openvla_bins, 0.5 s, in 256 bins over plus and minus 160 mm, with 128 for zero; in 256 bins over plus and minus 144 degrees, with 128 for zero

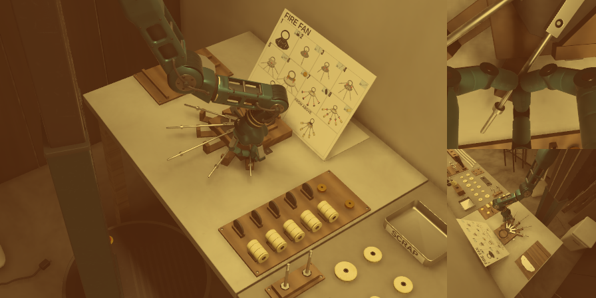R 85 19 1790, 6 64 77, 100 -6 -3, 3, tips 0 -13 136, 7 4 137, -7 4 137. Base. Camera 1324, 1 -70 -71

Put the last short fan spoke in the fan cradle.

128 128 128 128 128 128 36 128 119 130 142 136 132 114 136 132 128 128 128
